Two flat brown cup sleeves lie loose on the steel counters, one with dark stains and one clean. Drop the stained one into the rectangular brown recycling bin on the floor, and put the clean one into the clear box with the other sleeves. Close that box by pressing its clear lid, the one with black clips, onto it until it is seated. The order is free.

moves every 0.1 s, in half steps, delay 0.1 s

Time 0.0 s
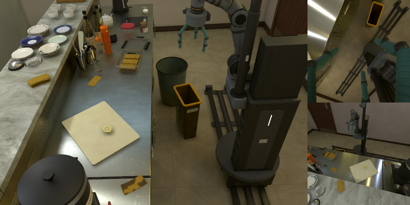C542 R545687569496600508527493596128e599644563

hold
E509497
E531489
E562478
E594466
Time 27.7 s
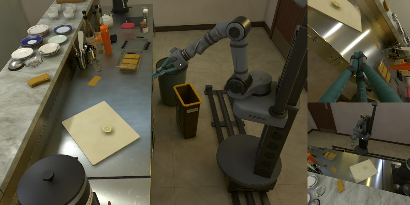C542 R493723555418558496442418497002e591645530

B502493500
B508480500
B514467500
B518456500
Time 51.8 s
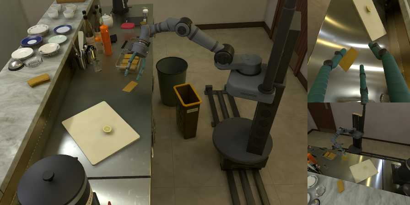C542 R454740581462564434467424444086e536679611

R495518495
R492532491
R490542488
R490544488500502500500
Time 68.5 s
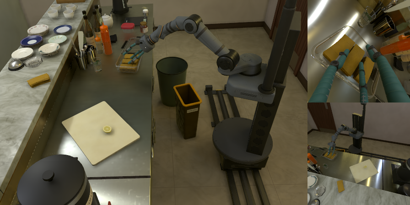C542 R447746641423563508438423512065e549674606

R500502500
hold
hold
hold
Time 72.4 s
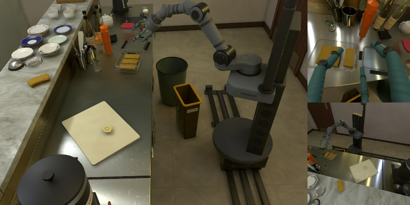C542 R459722668428567519459438567105e558662620

R490530575522478496500
R489534587526474498500
R489536591528472497500
R489536591530472497500
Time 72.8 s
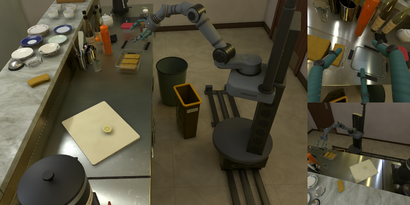C542 R457729685427566517447429547110e554671635

R489538589530474497500
R488540583526476498500
R486542571522478498500
R484548549514486502500
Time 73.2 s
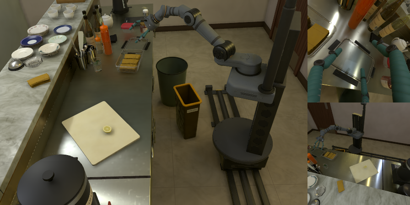C542 R455738704426565516438425521110e551686652

R482554527509492503500
R482552511
R485546507
R492534503
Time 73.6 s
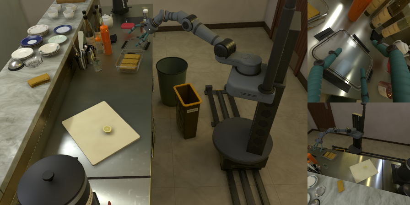C542 R452749709425564515437423513110e549697657

R496522501
R498514498
R500510500
hold
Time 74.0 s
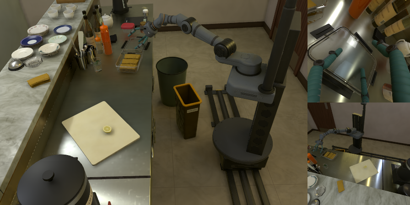C542 R451753709424564516438423513110e549699657

hold
R504510501
R508510501
R514510502
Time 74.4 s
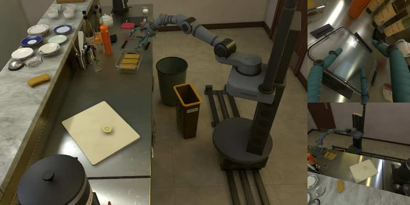C542 R451753709424563516438423513110e549698657

R522510500
R527510502
R526510500
R526510500
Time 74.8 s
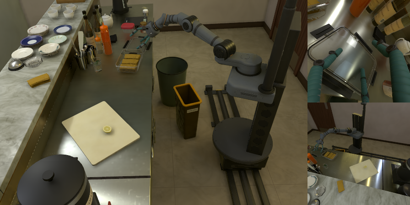C542 R456753709424563516438423513110e551694655

R526510500
R529508501
R526508500
R526508500
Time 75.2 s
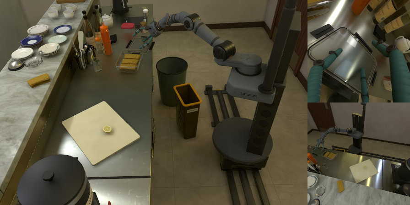C542 R462753710424563516438423513110e554690654

R526508500
R526508500
R526508500
R526508500
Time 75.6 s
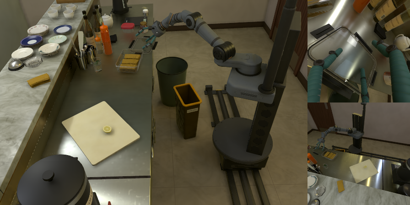C542 R467753709424563516438423513110e557688652

R524508500
R518508501
R512508500
hold
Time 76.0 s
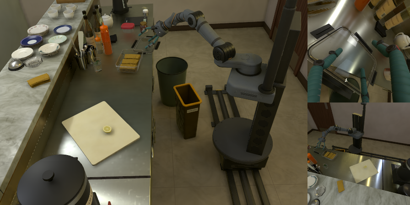C542 R471753710424563516438423513110e559686652

hold
hold
R502498500
R502486500498500498460
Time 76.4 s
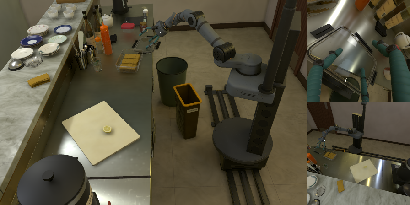C542 R472753709425564516437423513109e559686652

R504470499494504503460
R508460499490508510460
R517464493477514518460e521492490
R525474494466522526466
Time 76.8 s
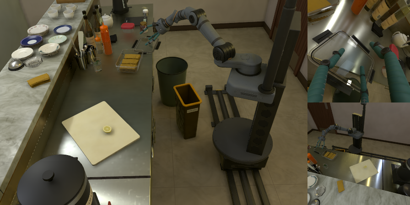C542 R474746709421560515444421525085e562683650

R529482493461526531500
R531484493457528534500
R534486494457526534500
R534486494457526532500
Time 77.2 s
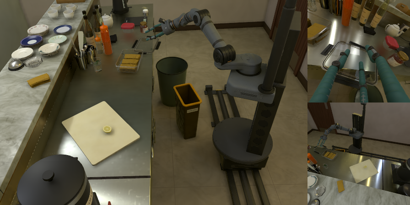C542 R481742707411543516473424559060e568683648

R532490495454524530500
R529494493452520528500
R528502495447516525500
R525504494446512526500
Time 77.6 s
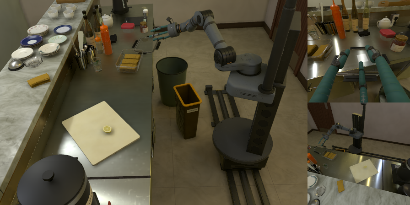C542 R488740706406530518500448586060e573683648

R526504496444510526500
R528506495445510524500
R525506494445512524500
R525504494446512526500
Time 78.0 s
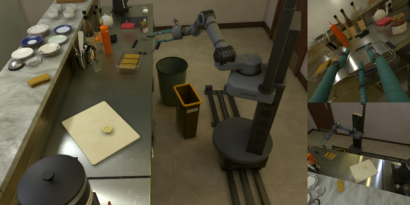C542 R494741705403518517516490598060e577685652

R526504496447510525500
R524506496451510523500
R518504497462508517500
R512502498476504512500
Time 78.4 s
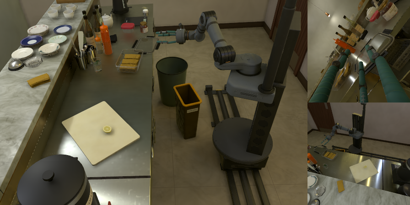C542 R499742704403508521522528593060e579688655

R506500501487502506500
hold
hold
hold
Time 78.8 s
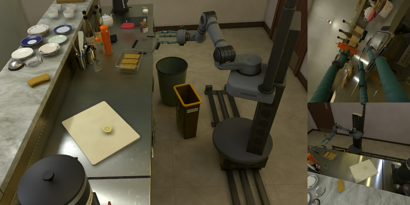C542 R499742704403507521522535591060e579688655

R502506498492500501496
R506510497481500505500
R512516498463502510500
R516522497449502513500
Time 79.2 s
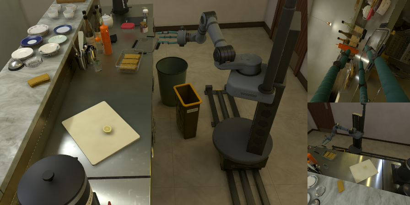C542 R501744703402506521521549584056e580689657

R518526497444502514500
R518526497442502516500
R516526497442502516500
R512528498442502514500e505528519
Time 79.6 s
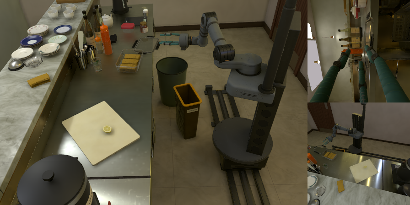C542 R505750703402504521515583554056e582693663

R500530500440502516500
R488532502440500516500
R481530505448500515500
R477524506458500513500
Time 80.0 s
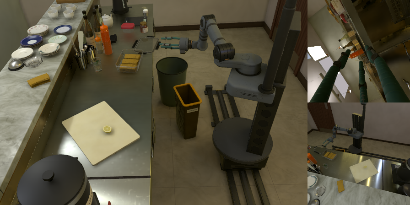C542 R503757703402501521504599513056e580700667

R470514505475500508500
R469506507488502502500
R466502506
R468500505
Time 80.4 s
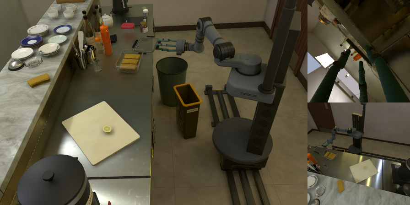C542 R496759704402500521500600500056e575704668

R477500506
R487500504500500500500
R494500501
hold
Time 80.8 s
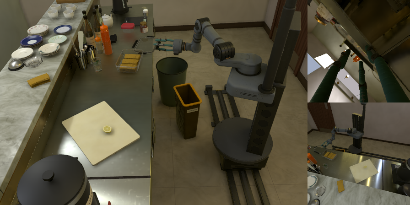C542 R492759705402500521500600500056e572704668

hold
hold
R500500500500500500460
R500500500500500500460
R500500500500500500460
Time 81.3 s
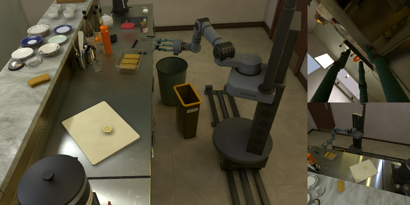C542 R492759705402500521500600500054e572704667

R500500500500500500460
R500500500500500500460
R500500500500500500464
hold
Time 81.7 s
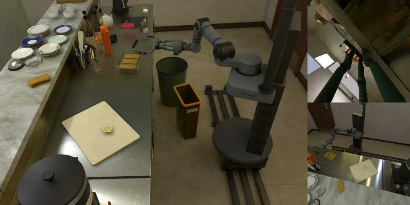C542 R492759705402500521500600500022e572704667

hold
hold
hold
hold
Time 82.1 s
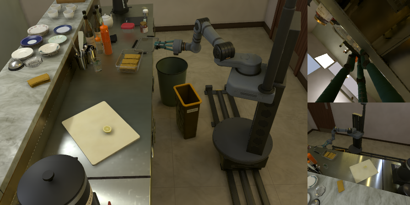C542 R492759705402500521500600500016e572704667

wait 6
R500498500
hold
R500498500
hold
R500498500
hold
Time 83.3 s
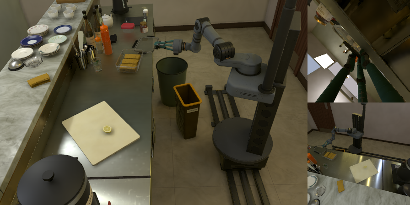C542 R492759705402500521500600500016e572704667

hold
R506498499
R514494498
R528490495
R537486492502500500500
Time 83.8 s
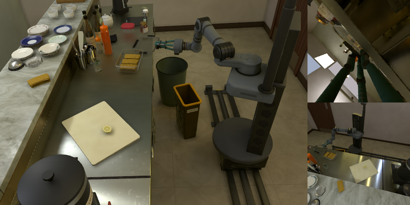C542 R495757705402501522501600500016e574702667

R541472489510500498500
R540456487520498497500
R532438486532498495500
R524424484541498493500
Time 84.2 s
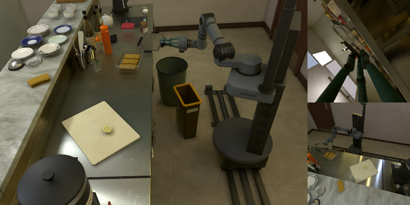C542 R504748702402501522504599514016e581692665

R513420480551498491500
R506420477559498490500e511442445
R500428474561498488500e506452440
R497434472563498487500e503454449
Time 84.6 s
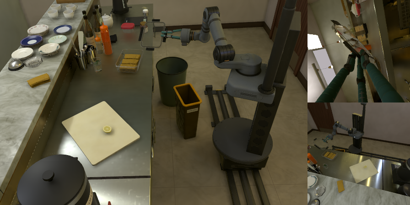C542 R506732697402502521513584553016e583679653

R495438472563498487500e502454453
R495444472562498485500e503464445
R493448469562496485500e503468445
R492454467563496487500
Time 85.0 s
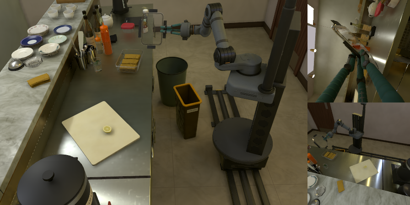C542 R505719690402504519519547586016e584669641

R492466467563498487500
R491476461563496487500
R493484457563496487500
R493490459563496487500
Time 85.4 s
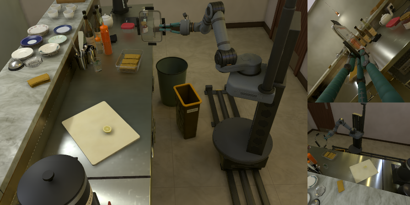C542 R503713682402505519519499598016e584664631

R491492459563494487500
R489496457563494487500
R484502452563494487500
R478510445563494487500
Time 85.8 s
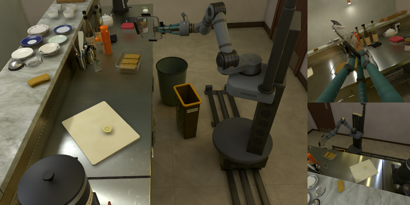C542 R501713673402507518512451587016e584663622

R474520442561494488500
R471526440561494490500
R469530436563494489500
R467532437561494488500
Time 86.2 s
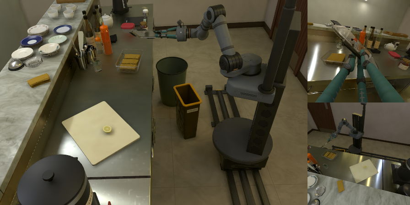C542 R494718659402508517502416555016e581664615

R462530442555494487500
R457528449547494488500
R450524458537494490500
R446522467527496491500
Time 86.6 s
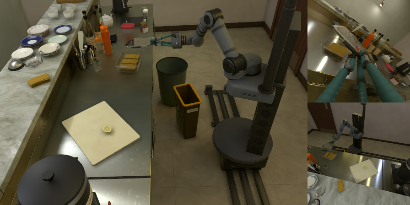C542 R485725648402512516491403521016e576667608

R443522473519496491500e472518478
R441520476517498491500e466516479
R448516479513498494500e469510485
R455516483511498494500
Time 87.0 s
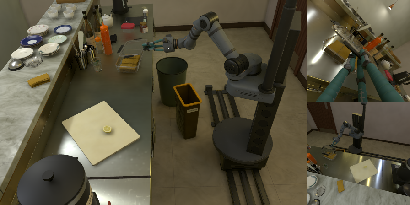C542 R472730642403517515484402508016e568670604

R470508489508498497500
R483504493504500499500
R491502497
hold
